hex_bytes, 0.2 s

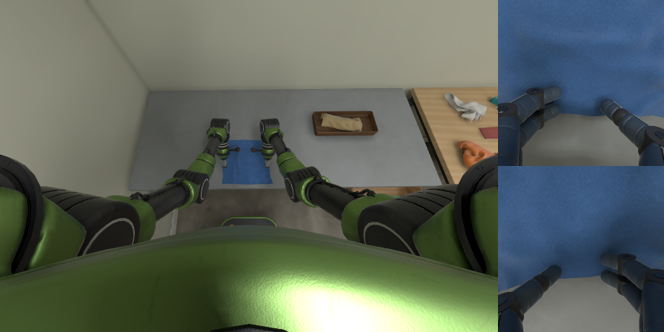R 94 933 399, 0 100 3, -1 -3 100, 44, tips 0 -31 145, 12 30 146, -12 30 146. L -128 933 400, 0 100 3, 1 3 -100, 44, tips 0 31 145, 12 -30 147, -12 -30 146. Base. Head 0 69. Camera 1759, 0 93 36, 100 0 0

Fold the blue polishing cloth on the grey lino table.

8057FA8258267FF801A768008008008008008008008008008017F88257DF800808A76800800800800800800800800800800800800800800
